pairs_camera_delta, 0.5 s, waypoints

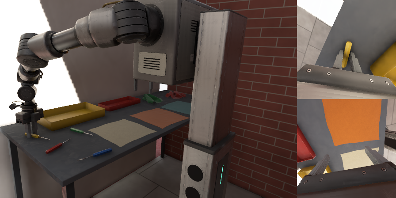R -35 -54 1274, -5 97 25, 76 20 -62, 110. L -559 170 995, -4 97 25, 37 -22 90, 21. Base. Camera 448, 4 -97 -25

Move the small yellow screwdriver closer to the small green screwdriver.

L: position x=+0 y=+0 z=+0 rotation rx=-0.2 ry=-0.7 rz=-0.2 grip=-9 | base forward=+0 left=+0 turn_left=+0.0
